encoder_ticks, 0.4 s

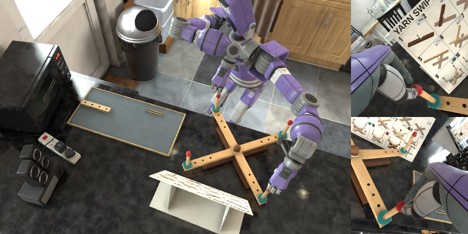R joints 137 1 -82 118 80 -95 104, 326 137 223, 0 0 -100, 97 23 0, 0, tips 15 36 125, 17 54 126, 6 44 74, -10 40 66. L joints 128 74 -85 54 87 -72 -9, 510 623 223, 0 0 -100, -98 -22 0, 4, tips 15 -34 124, 15 -62 125, 6 -43 74, -10 -40 66. Torso joints 463. Base. Camera 1091 701 1345, -37 -43 -82, -77 64 1
3603,2059,1112,3387,2954,968,3229,0,15,36,125,17,54,126,6,44,74,-10,40,66,3503,2895,1085,2658,3038,1225,1944,4,15,-34,124,15,-62,125,6,-43,74,-10,-40,66,463,0,0,2048

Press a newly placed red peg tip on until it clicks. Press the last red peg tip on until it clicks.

3601,2058,1109,3388,2952,969,3231,0,15,42,125,17,49,125,6,44,74,-10,40,66,3501,2896,1085,2660,3039,1228,1945,0,15,-40,124,17,-55,125,6,-43,75,-10,-41,66,463,0,0,2048
